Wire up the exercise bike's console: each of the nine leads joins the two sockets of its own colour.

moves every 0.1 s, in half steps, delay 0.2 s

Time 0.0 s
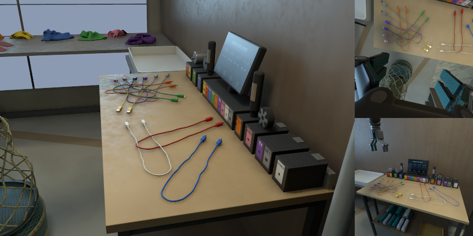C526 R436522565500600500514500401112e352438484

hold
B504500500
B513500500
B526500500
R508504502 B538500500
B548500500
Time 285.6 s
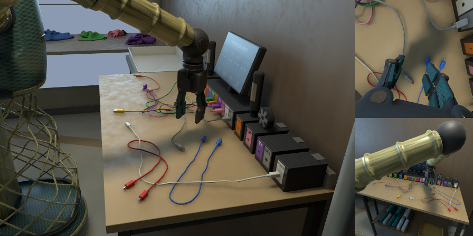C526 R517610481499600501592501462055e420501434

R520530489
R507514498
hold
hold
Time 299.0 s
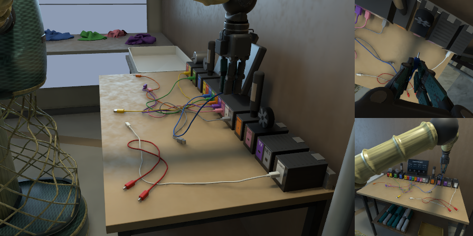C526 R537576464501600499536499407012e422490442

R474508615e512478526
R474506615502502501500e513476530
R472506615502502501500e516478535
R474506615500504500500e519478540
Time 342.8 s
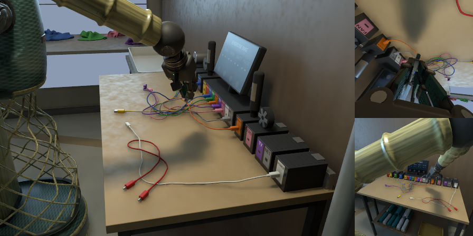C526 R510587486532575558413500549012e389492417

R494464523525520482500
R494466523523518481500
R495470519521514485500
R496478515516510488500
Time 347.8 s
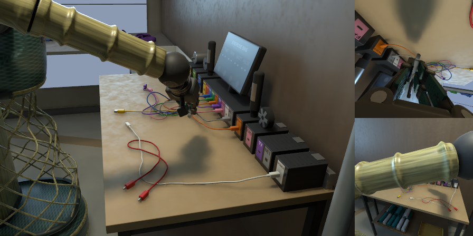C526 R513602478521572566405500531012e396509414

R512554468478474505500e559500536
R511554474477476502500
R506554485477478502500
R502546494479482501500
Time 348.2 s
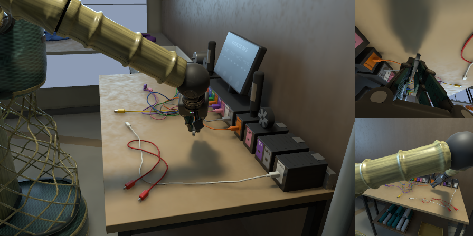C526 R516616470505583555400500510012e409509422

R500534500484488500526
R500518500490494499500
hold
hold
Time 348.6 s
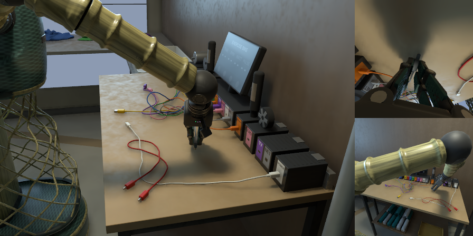C526 R517622470501588547400500502030e416507428

R498498501498500499506
R499492504492498500500
R499486502485498500504
R499482502477496500500
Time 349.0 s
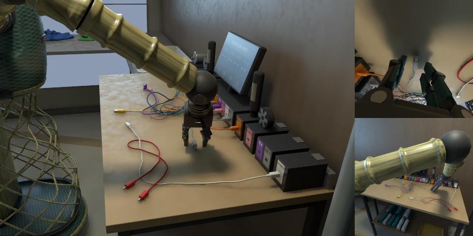C526 R517622469501589545400500501044e416505429

R499480502469496500503e519442544
R499480502467494500500
R498482499467494500504
R501484498467492500500
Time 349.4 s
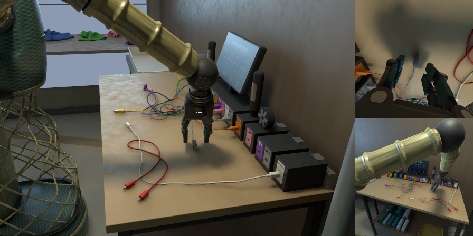C526 R517618469500596526400500498052e420494437

R501486498469492498504
R499490502473494499500
R499492502480494499500
R500496500488496499500
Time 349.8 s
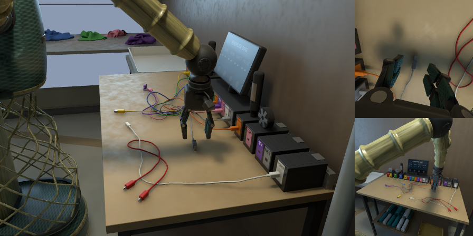C526 R517615469500600503400500492060e425482451

hold
hold
R499498502
hold
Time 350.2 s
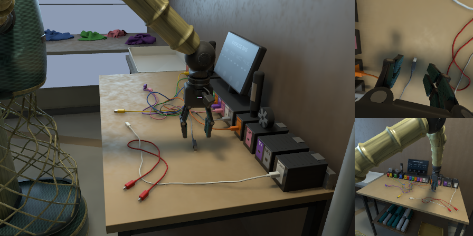C526 R517615468500600500400500491060e427479455

hold
R492506508500498500496
R483516516500494500500e501504496
R477526525500490500500
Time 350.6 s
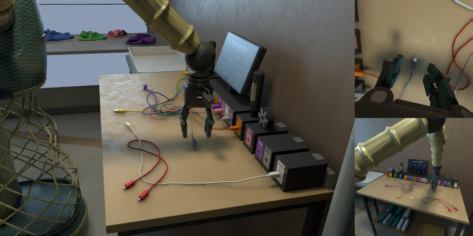C526 R516616469500600500400500491059e427479455

R475534526502490501500
R481534518500494500500
R488528507
R487516501
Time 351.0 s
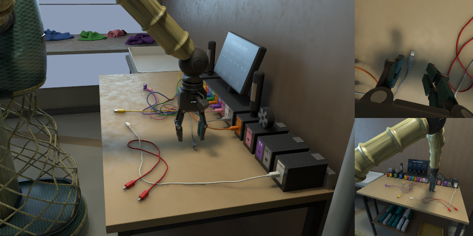C526 R511622474500600500401500485056e428481455

R484504500
R482498499
R480498499e488496489
R482500497
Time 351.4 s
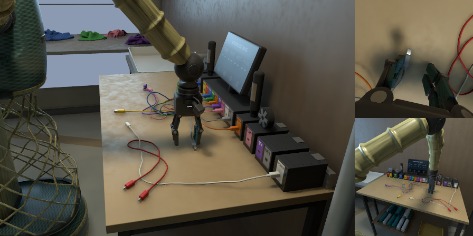C526 R508624474500600500401500485056e428480455

R486500496
R492498500
R498498501
R499498502
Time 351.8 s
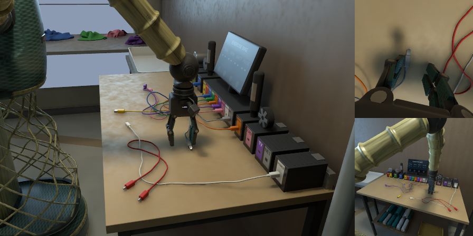C526 R506625473500600500401500485056e426479454

hold
hold
R514500504500494500500
R527500507500488500500
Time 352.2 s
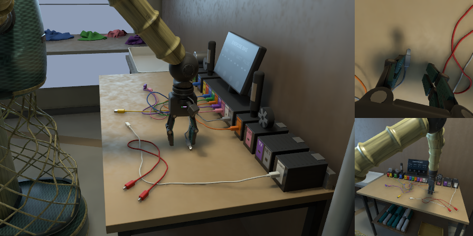C526 R506625473500600500401500485056e426479454

R539500510500484500500
R545500512500484500500
R537498510500490500500e518524503
R527498509500496500500
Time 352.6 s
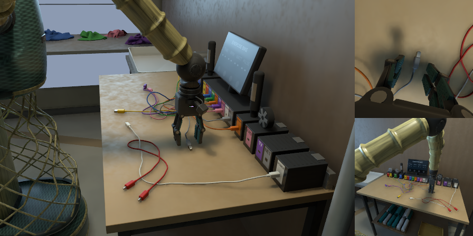C526 R513625475500600500403500474056e430483455

R519498505
R519500507
R517500506
R515500506
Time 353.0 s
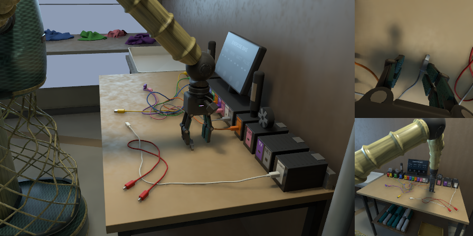C526 R519625476499600500404499473056e433486456

R507498504
R501498502
hold
hold
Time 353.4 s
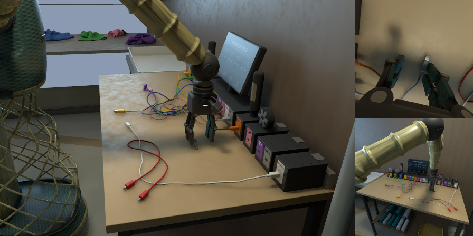C526 R521625477500600500404500473056e434487457

R490500497500504500487
R481502495500508500474
R477502494501508498500
R478500496500508500500
R486500498500506500500
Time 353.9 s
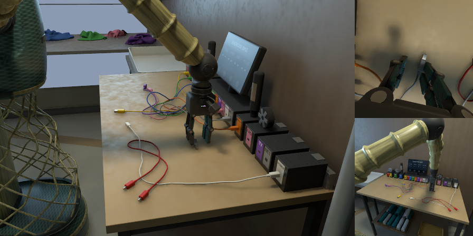C526 R517625476500600500403500477030e432485457

hold
hold
R500498500500500500470
hold
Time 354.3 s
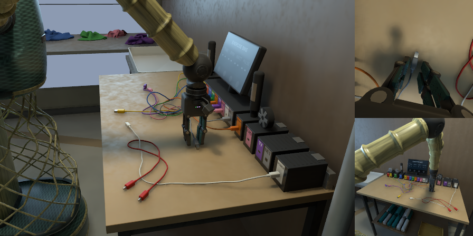C526 R516625475500600500402500480030e432484457

hold
hold
hold
hold
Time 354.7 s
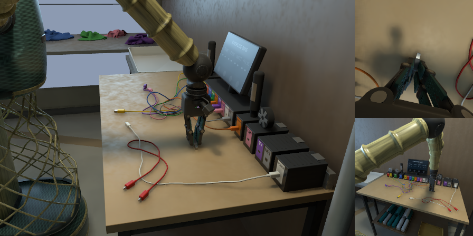C526 R516625475500600500402500480012e432484457

R498488499502498492500e485492486
R498478499503496482500e469480475
R495466495505496474500
R495462495508496469500
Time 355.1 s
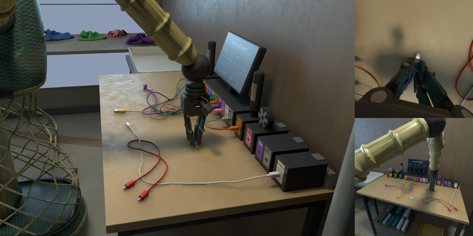C526 R516623475506600501403507478012e428482454

R496464493509496465500
R496470491510496463500
R497474489509496465500
R497476487509496465500
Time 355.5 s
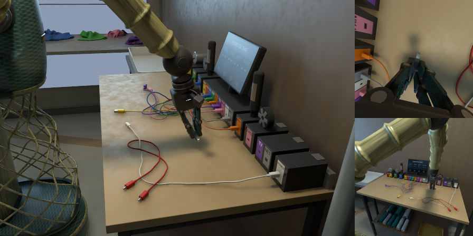C526 R515616473531595508408532476012e417475448

R498478483509496465500
R496480483509496465500
R497482481511498466500
R499482479511498464500e501482521
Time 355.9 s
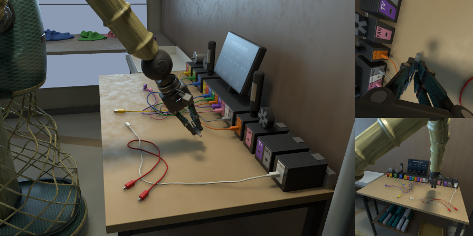C526 R514612470554583516420556477012e411469447

R500482477511496464500e500496506
R500484477511496466500e491512479
R501484473509496465500e479528453
R499486471511496464500e469542436
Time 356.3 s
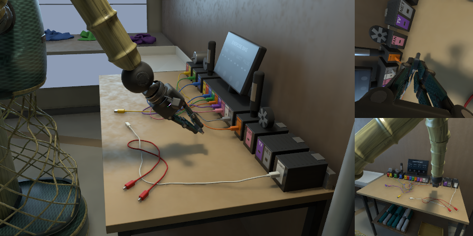C526 R514608465573564523438576481012e410468447

R501486473513494464500e461556426
R503486474511492466500e458564423
R503486472511492466500e458570423
R502486469513492466500e461574428
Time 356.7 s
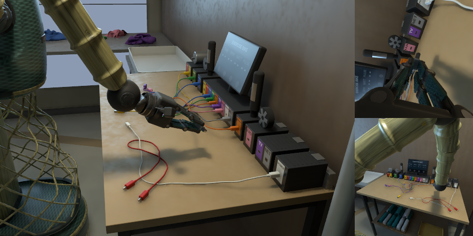C526 R514605459585542531461591486012e402478433

R502488469515490467500e465578435
R504488470515490467500
R506490470515488467500
R506488469514486469500
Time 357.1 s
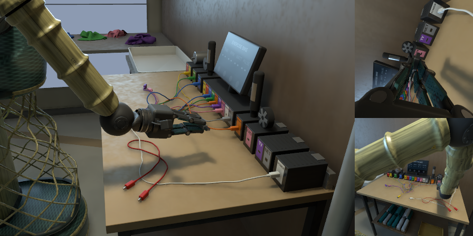C526 R515602452590516540485599494012e395494419

R505490466516486469500
R506490462516484471500
R507498458511478480500e509560488
R508506461506474491500e526540503
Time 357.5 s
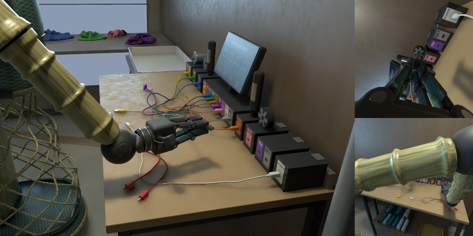C526 R516600445586490550508600505012e393511412

R506524470497476505500e541512519
R505540483485478517500e550492530
R504546491477482523500
R502548499475488525500
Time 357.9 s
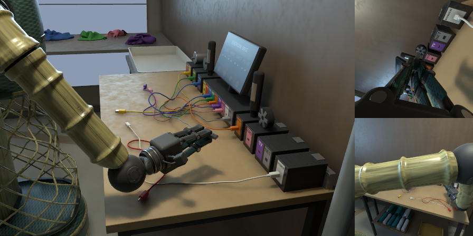C526 R518606437575493566505600505012e401514415

R500548508475494526500
R497544518475498526500
R495540526473502526500e538474537
R494538531473506526500e534476536
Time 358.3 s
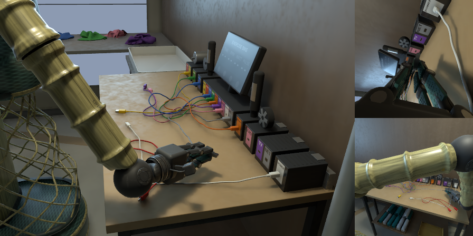C526 R518617435570519569486598487012e411506424

R493532527477506523500e533486531
R497524520483506516500
R499516510
R499508502497500503500
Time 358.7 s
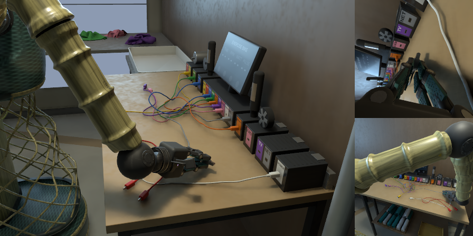C526 R517624440568540562470591473012e416497432

hold
hold
hold
hold
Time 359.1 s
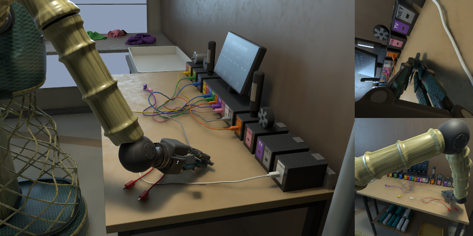C526 R517624442567543561469590471012e417499432

R501508488
R500506492
R501500498
R499498502
